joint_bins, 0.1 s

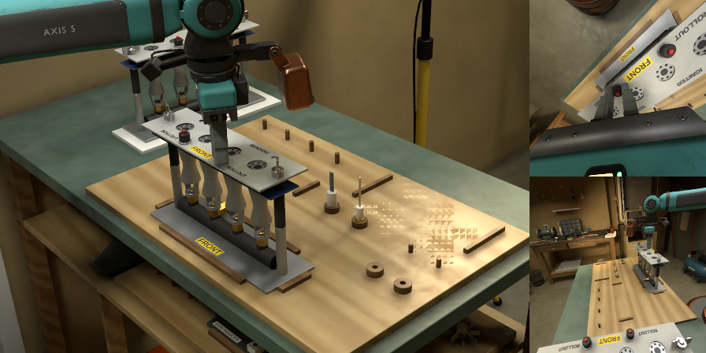R joints 10 -3 94 0 89 7, 616 -94 1053, 0 0 -100, 28 96 0, 15. Camera 218 -1101 1608, 37 79 -48, 89 -44 -5

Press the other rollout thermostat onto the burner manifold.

128 128 128 128 128 128 1
